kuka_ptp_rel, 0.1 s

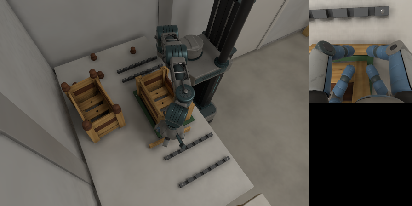R joints 8 -76 60 39 29 86 86, 453 423 77, 0 -10 -100, 68 -73 7, 40, tips 0 -29 158, 29 0 157, 0 29 158, -30 0 158. Torso joints 590. Base. Camera 683 710 979, -24 -45 -86, -89 46 1

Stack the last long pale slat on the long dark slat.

PTP_REL {A1 1.11, A2 -1.19, A3 1.35, A4 -1.29, A5 -0.33, A6 -0.05, A7 0.41}
GRIP(39.6)
